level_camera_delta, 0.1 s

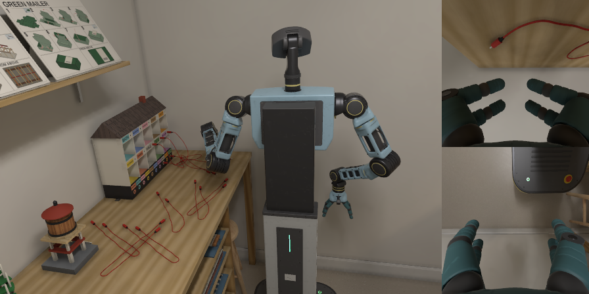R 512 1022 1560, 0 100 0, -96 0 27, 112, tips 19 -66 131, 19 66 131, -19 66 131, -19 -66 131. L -67 735 1930, 22 68 70, -96 0 29, 28, tips 19 23 109, 19 -21 109, -19 -22 109, -19 22 109. Base. Camera 1681, -3 36 93, 100 8 0

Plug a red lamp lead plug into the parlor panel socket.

R500500500m500500500r500500500 L520491504499523501498t500498500i500501500m500500500r500500501 B500500500
